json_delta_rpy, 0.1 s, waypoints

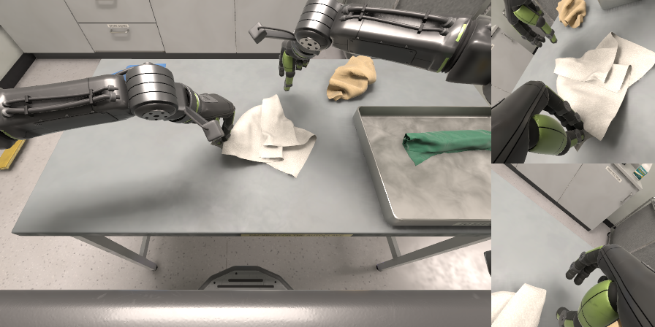R 609 -106 915, 1 1 -100, 100 0 1, 40, tips 15 19 124, 24 74 125, 6 74 125, -10 40 66, -22 40 60. L 434 56 890, 0 -1 -100, -77 64 0, 0, tips 15 -39 125, 22 -50 125, 7 -50 126, -10 -43 56, -22 -42 51. Base. Head 0 58. Camera 93 1 1326, 53 0 -85, 0 -100 0

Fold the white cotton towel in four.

{"right": {"position": {"x": -28.3, "y": -15.2, "z": 12.1}, "rotation": {"roll": -0.6, "pitch": -0.3, "yaw": 0.2}, "grip": 0.43, "thumb": {"thumb_x": 0.0, "thumb_y": 0.1, "thumb_z": 0.0}, "index": {"index_x": 0.0, "index_y": 0.1, "index_z": 0.0}, "middle": {"middle_x": 0.1, "middle_y": 0.9, "middle_z": 0.0}, "ring": {"ring_x": -0.1, "ring_y": 0.3, "ring_z": -0.8}, "little": {"little_x": 0.2, "little_y": 0.0, "little_z": 0.1}}, "left": {"position": {"x": -0.5, "y": -0.5, "z": 0.3}, "rotation": {"roll": 0.0, "pitch": 0.0, "yaw": 0.3}, "thumb": {"thumb_x": 4.2, "thumb_y": -30.8, "thumb_z": -14.5}, "index": {"index_x": -2.4, "index_y": 13.2, "index_z": -5.7}, "middle": {"middle_x": -3.0, "middle_y": 16.4, "middle_z": -9.7}, "ring": {"ring_x": -0.2, "ring_y": -0.3, "ring_z": -0.2}, "little": {"little_x": 0.4, "little_y": 0.0, "little_z": 0.0}}, "base": {"forward": 0.0, "left": -0.3, "turn_left": 0.0}, "head": {"pan": -0.6, "tilt": -0.1}}
